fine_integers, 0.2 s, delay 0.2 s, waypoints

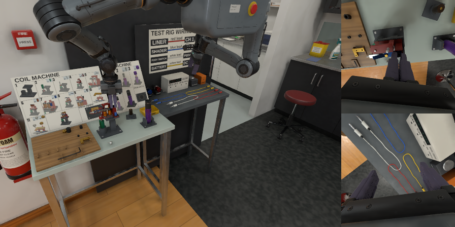R 390 -218 1098, 19 8 -98, 91 -40 14, 94. L 265 383 1040, 0 0 -100, -29 -96 0, 7. Base. Camera -601 650 1523, 70 -50 -51, -56 -83 5
39048,-21767,109811,25780,16992,3089,9400,26510,38321,104034,-31058,4549,-22,737,0,0,0

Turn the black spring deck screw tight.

39068,-21765,109865,25777,16991,3090,9400,26479,38649,104040,-30237,8433,-27,1237,-1,0,3
